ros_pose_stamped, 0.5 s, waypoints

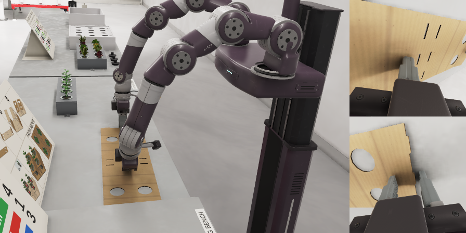R 471 -254 17, -1 14 -99, 1 -99 -14, 44. L 473 64 16, -1 -58 -82, -1 -82 58, 0. Base. Camera 571 1201 704, -20 -90 -39, -98 19 7
right_pose: {position: {x: 0.4708, y: -0.2540, z: 0.0165}, orientation: {x: -0.997, y: -0.004, z: 0.002, w: 0.072}}
right_gripper: {position: 0.0435}
left_pose: {position: {x: 0.4729, y: 0.0638, z: 0.0160}, orientation: {x: 0.953, y: -0.005, z: -0.002, w: 0.302}}
left_gripper: {position: 0.0000}
base: {forward: 0.0000, left: 0.0000, turn_left: 0.000}

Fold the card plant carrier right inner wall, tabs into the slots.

right_pose: {position: {x: 0.4708, y: -0.2367, z: 0.0323}, orientation: {x: -0.998, y: -0.004, z: 0.003, w: 0.070}}
right_gripper: {position: 0.0436}
left_pose: {position: {x: 0.4712, y: 0.0620, z: 0.0093}, orientation: {x: 0.954, y: -0.005, z: -0.004, w: 0.299}}
